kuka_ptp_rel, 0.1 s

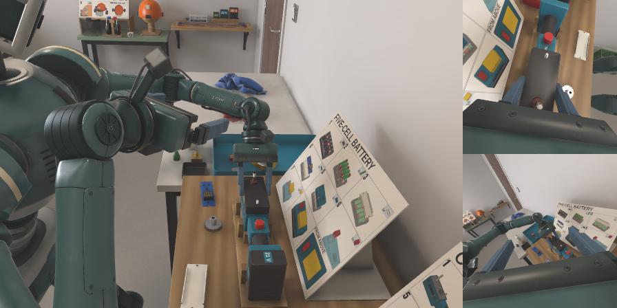R joints 55 41 -10 140 -95 74 27, 358 -85 1277, 48 84 -26, 85 -52 -12, 110. L joints 70 45 -73 89 -78 70 -53, 507 129 963, -1 -57 -82, -100 0 0, 57. Torso joints 430. Base. Camera 390 -604 1511, 6 86 -51, 100 -5 4

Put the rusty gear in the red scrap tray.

R: GRIP(70.0)
L: PTP_REL {A1 1.10, A2 0.11, A3 0.51, A4 0.36, A5 0.52, A6 1.14, A7 0.82}
L: GRIP(46.9)
